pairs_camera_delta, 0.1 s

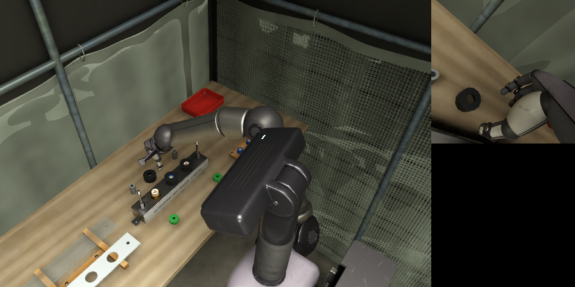R -193 56 1208, 2 71 70, -55 -58 60, 36, tips 12 6 104, 12 72 105, 5 36 62, -8 34 55. Base. Camera 977, -1 -71 -71

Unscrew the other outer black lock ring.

position x=+26 y=-10 z=-5 rotation rx=+0.8 ry=+25.3 rz=+25.6 thumb thumb_x=+0 thumb_y=+0 thumb_z=+0 index index_x=+0 index_y=+1 index_z=+0 middle middle_x=+0 middle_y=+0 middle_z=+0 ring ring_x=+0 ring_y=+0 ring_z=+0 | base forward=+0 left=+0 turn_left=+0.0
